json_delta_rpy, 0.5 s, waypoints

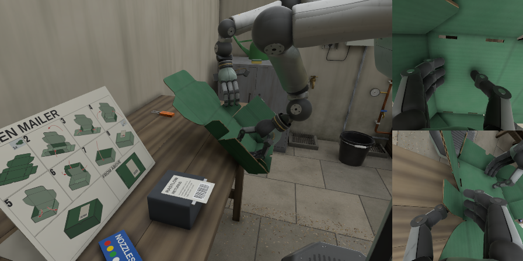R 583 -142 123, -25 33 -91, -34 85 40, 20, tips 0 -18 142, 23 20 145, 0 19 145, -23 20 145. L 483 48 19, 68 0 -73, 73 -3 68, 50, tips 0 35 145, 23 -34 147, 0 -33 147, -23 -35 147. Base. Camera 384 833 460, 31 -85 -43, -94 -34 -1

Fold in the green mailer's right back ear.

{"right": {"position": {"x": -4.6, "y": 18.6, "z": 7.2}, "rotation": {"roll": -15.5, "pitch": 4.1, "yaw": -11.1}, "grip": 0.00, "thumb": {"thumb_x": 0.0, "thumb_y": 17.0, "thumb_z": -5.3}, "index": {"index_x": 0.0, "index_y": -11.2, "index_z": -2.0}, "middle": {"middle_x": 0.0, "middle_y": -11.2, "middle_z": -2.0}, "ring": {"ring_x": 0.0, "ring_y": -11.2, "ring_z": -2.0}}, "left": {"position": {"x": 6.0, "y": 1.1, "z": -5.8}, "rotation": {"roll": 0.0, "pitch": 0.1, "yaw": 0.5}, "grip": 0.39, "thumb": {"thumb_x": 0.0, "thumb_y": -3.9, "thumb_z": 0.0}, "index": {"index_x": 0.0, "index_y": -0.3, "index_z": 0.2}, "middle": {"middle_x": 0.0, "middle_y": -1.7, "middle_z": 0.4}, "ring": {"ring_x": 0.0, "ring_y": 5.0, "ring_z": 0.0}}, "base": {"forward": -0.1, "left": 0.0, "turn_left": 0.0}}
